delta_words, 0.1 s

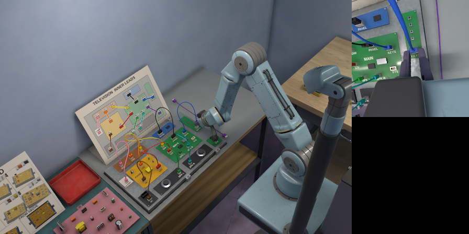R 10 1269 1201, -49 73 47, 70 1 71, 15. Base. Camera 1343, -5 71 70, 100 7 0

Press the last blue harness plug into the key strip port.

R left 1 down 3 away 1 tipaway 0 close 15 B500500500
